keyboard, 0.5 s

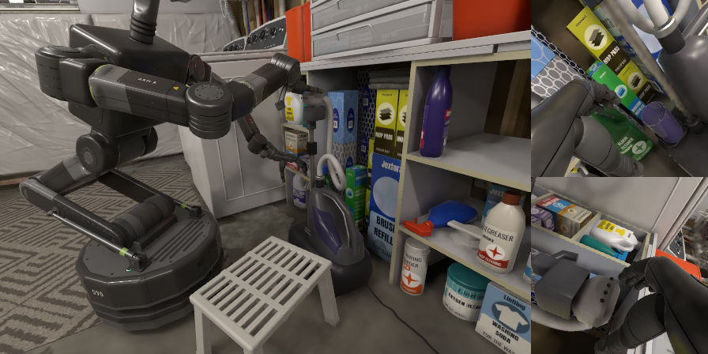R 155 70 995, 81 34 48, -51 0 86, 89, tips 15 -5 125, 21 99 125, 4 99 125, -12 100 122, -28 99 105. L 91 440 1110, 26 97 0, -97 26 0, 87, tips 15 4 125, 21 -98 125, 4 -98 125, -12 -98 122, -28 -98 106. Camera 802, -3 36 93, 100 9 0

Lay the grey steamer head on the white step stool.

R> d3 f28 w1
